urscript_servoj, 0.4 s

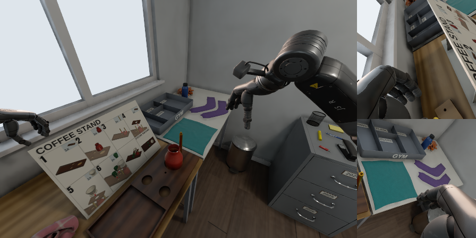R joints 97 57 -55 111 -105 101 -133, 473 -266 1115, 0 0 -100, 100 0 0, 96, tips 15 -12 123, 21 106 124, 4 106 125, -13 107 122, -28 104 102. L joints 89 66 -62 76 95 -76 -20, 554 435 1024, 1 -1 -100, -88 47 -1, 36, tips 15 -22 124, 21 -73 125, 4 -72 125, -12 -73 122, -28 -75 109. Torso joints 242. Base. Camera 127 -12 1349, 82 -13 -55, -14 -99 1
servoj([1.6990, 0.9902, -0.9557, 1.9426, -1.8344, 1.7665, -2.3141]) # right
rq_move(0) # right
set_thumb([0.015, -0.012, 0.123]) # right
set_index([0.021, 0.106, 0.124]) # right
set_middle([0.004, 0.106, 0.125]) # right
set_ring([-0.013, 0.107, 0.122]) # right
set_little([-0.028, 0.104, 0.102]) # right
servoj([1.5493, 1.1574, -1.0764, 1.3281, 1.6513, -1.3249, -0.3439]) # left
rq_move(160) # left
set_thumb([0.015, -0.022, 0.124]) # left
set_index([0.021, -0.073, 0.125]) # left
set_middle([0.004, -0.072, 0.125]) # left
set_ring([-0.012, -0.073, 0.122]) # left
set_little([-0.028, -0.075, 0.109]) # left
set_torso([0.242])
set_base([0.000, 0.000, 0.0000])

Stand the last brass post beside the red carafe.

servoj([1.4337, 1.1888, -1.0737, 1.3161, 1.6897, -1.2332, -0.4492]) # left
rq_move(162) # left
set_index([0.021, -0.072, 0.125]) # left
set_middle([0.004, -0.072, 0.126]) # left
set_little([-0.028, -0.076, 0.110]) # left
set_base([0.000, 0.000, 0.0001])
